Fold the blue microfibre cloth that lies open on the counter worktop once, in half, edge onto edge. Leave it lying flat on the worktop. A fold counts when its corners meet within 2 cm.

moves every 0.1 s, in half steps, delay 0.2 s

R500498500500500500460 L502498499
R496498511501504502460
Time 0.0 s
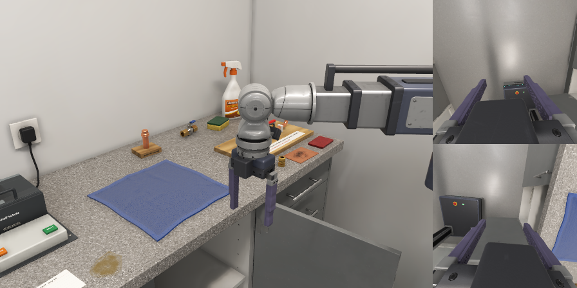C524 R518616415500600500427500568080e543553414 L576616213500600500427500568080e593553232

R488498527502510503460
R476498557506518508500
R462496585507526512500
R453496605509532515460
R449494611508536517465
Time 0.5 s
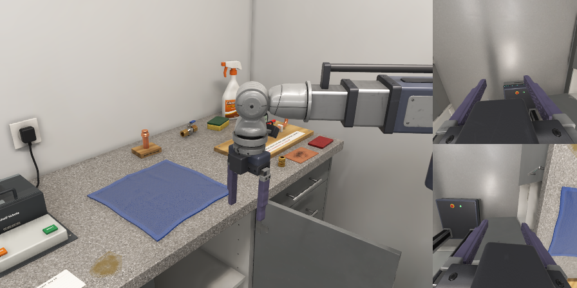C524 R515616422497600502432496573066e542553417 L576616213500600500427500568080e593553232

R449492611509536518500
R448492612509536518500
R448490612508536519500
R448488612506536521500
R449488611506534521500
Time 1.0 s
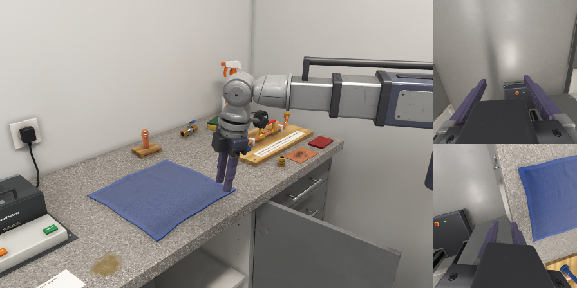C524 R503615448486598511457484589026e537553433 L576616213500600500427500568080e593553232

R449486611506534521500
R451484609504534522500
R449484611503534523500
R451482609502532522500
R449482611500532523500
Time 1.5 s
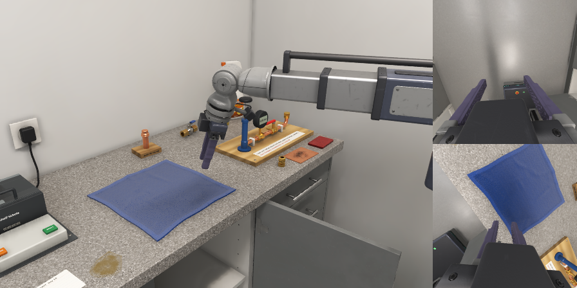C524 R490612474474594520487476596026e530553450 L575616213500600500427500568080e593553232

R450480608501532524500
R450478608500532526500
R450478608500532526500
R451476609500532526500
R451476606498530524500
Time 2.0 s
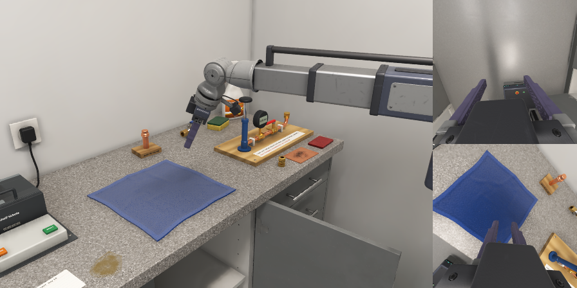C524 R478609499463588528516476596026e524553468 L576616213500600500427500568080e593553232

R451474609497530525500
R450474608495530526500
R450472608495528529500
R451472606495528529500
R453470605495526529500
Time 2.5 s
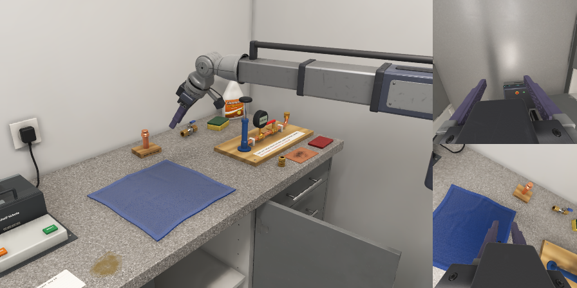C524 R466604525454581536544485589026e517553487 L575616213500600500427500568080e593553232

R458472593494524525500
R467478571495518519500
R482484542499510511500
R494490518
hold
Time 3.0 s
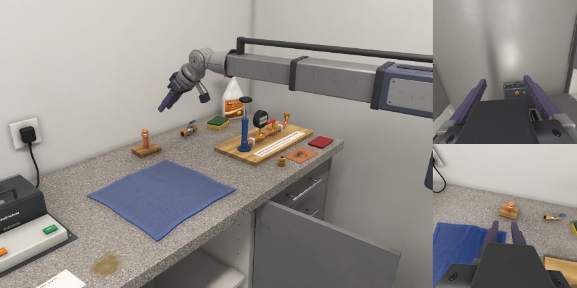C524 R456599547446573542561500579026e510553504 L575616213500600500427500568080e593553232

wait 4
R502496496
hold
R503496498
hold
hold
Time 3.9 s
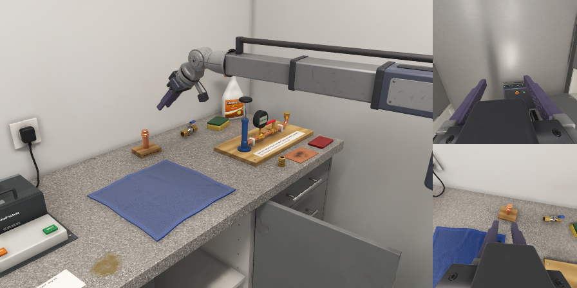C524 R455598548445572543561500579026e510553506 L575616213500600500427500568080e593553232

R502498499 L502502499
R502506499e502512499 L502510499e500512500
R502520499e502524499 L502524499e500524500
R502536499e500538500 L502538499e500538500
R502550499e498546501 L502552499e500546500
R502560499e495552504 L502562499e500552500
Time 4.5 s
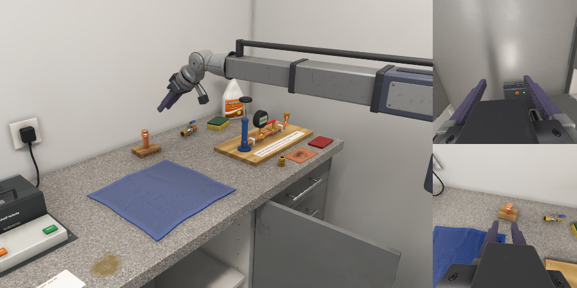C524 R455601548445572543561500579026e510555506 L576618213500600500427500568080e593555232

R503560498e497552502 L502564499e500552500
R503558498e498552501 L502564499e500552500
R503552498e500552500 L502562499e500552500
R502554499e498552501 L502564499e500552500
R502554499e500552500 L502562499e500552500
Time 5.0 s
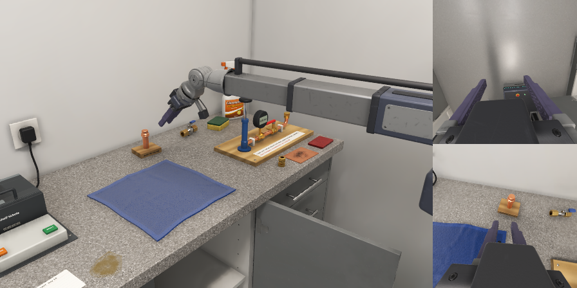C524 R456614548446573542561500579026e509567506 L575631213500600500427500568080e593567232

R502556499e498552501 L502564499e500552500
R502554499e498552501 L502564499e500552500
R502554499e498550501 L502562499e500550500
R502554499e500552500 L502564499e500552500
R502554499e500552500 L502562499e500552500
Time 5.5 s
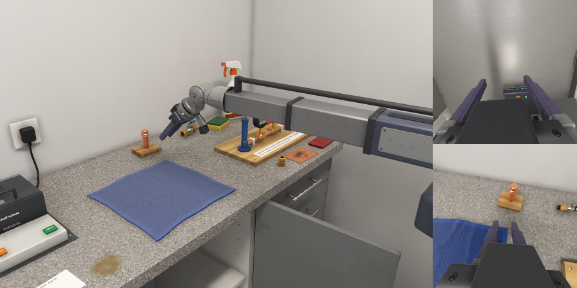C524 R455627548446573542561500579026e509579506 L575643213500600500427500568080e593579232

R502552499e502552499 L502560499e500552500
R502542499e505552496 L502552499e500552500
R502530499e505540496 L502540499e500540500
R502514499e503522498 Le500522500
hold
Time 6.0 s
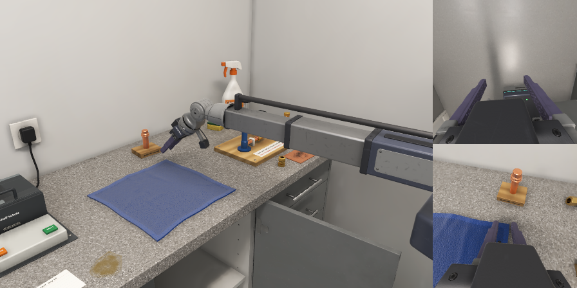C524 R455638548445572543561500579026e509592506 L575655213500600500427500568080e593592232

hold
hold
hold
R498506504496500495500
R495518509490502490500
R491536517482502481500 L502500499
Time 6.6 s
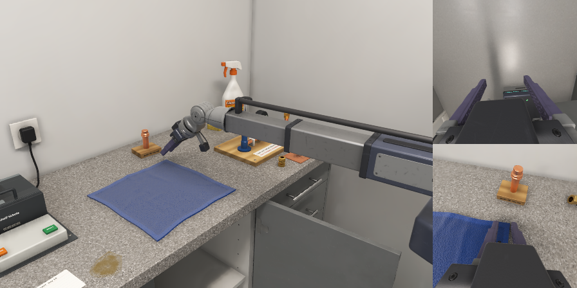C524 R455640548445572543561500579026e510594506 L575657213500600500427500568080e593594232

R491544517479500473500
R496540511479500473500
R503526500484500479500
R509514493490500487500
R511506489494500492500
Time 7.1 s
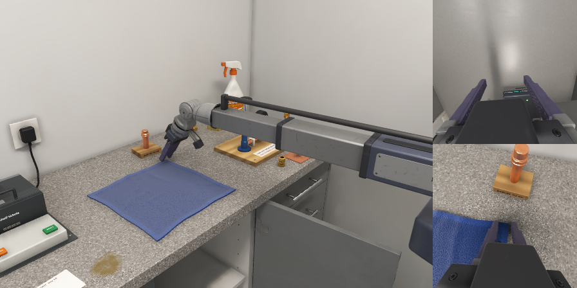C524 R453648551459585532562500579026e500595515 L575657213500600500427500568080e593595232

R508502491496500495500
hold
hold
R502498499500500500474
hold
hold
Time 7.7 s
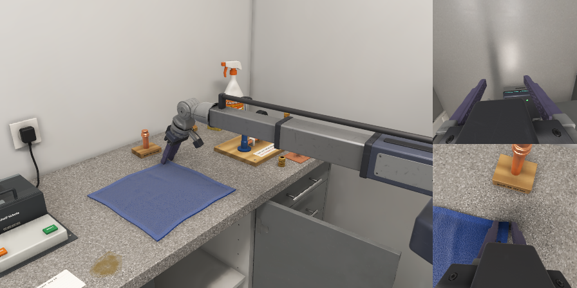C524 R455650550463588529562501578026e498594516 L576657213500600500427500568080e593594232

hold
hold
hold
hold
hold
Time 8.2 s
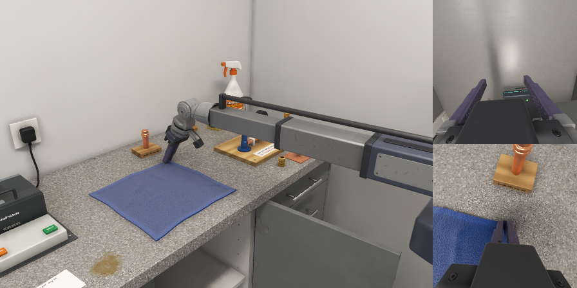C524 R455650549462588529562501578004e498595516 L576657213500600500427500568080e593595232

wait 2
R501492502504500502500
R502484499509500508500
R499468488518500519500
R499452476524500527500
R498442461528496529500
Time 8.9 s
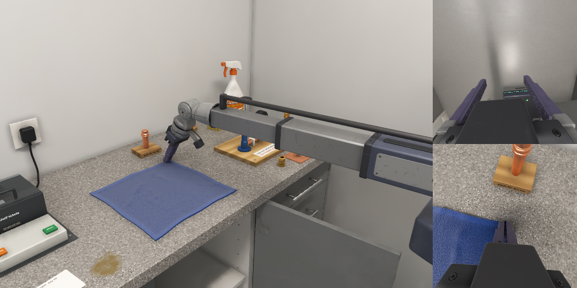C524 R455649549461587530562500579003e500595515 L575657213500600500427500568080e593595232

R498440448530490525500
R493448427532486515500
R489456405533482507500
R476462392531482501500
R465466393530482499500
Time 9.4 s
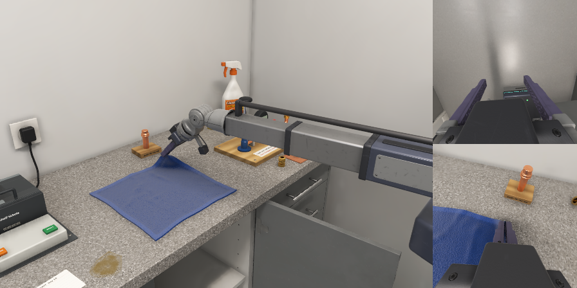C524 R454639540444570544558495581003e510595498 L576657213500600500427500568080e593595232

R449466398527486502500
R438462407522492506500
R426458415517500515500
R421454422510506523500
R413458428501512527500
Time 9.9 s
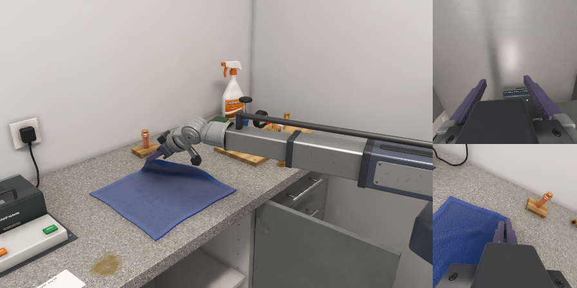C524 R445631516437557552549477584003e507595473 L575657213500600500427500568080e593595232

R408468434492514526500
R405490447482516519500
R412512459474518512500
R426538477469516499500
R440552488467512487500
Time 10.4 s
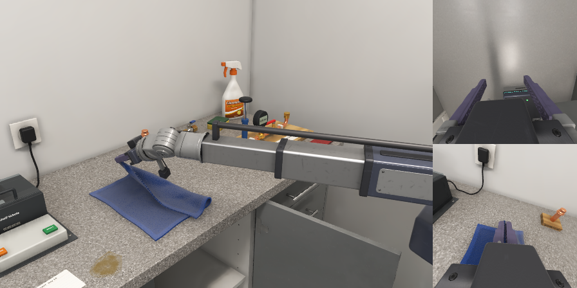C524 R424624500433546558559487580003e490595456 L575657213500600500427500568080e593595232

R459552496472506484500
R475538497479502486500
R490520500488502491500
hold
R503498500
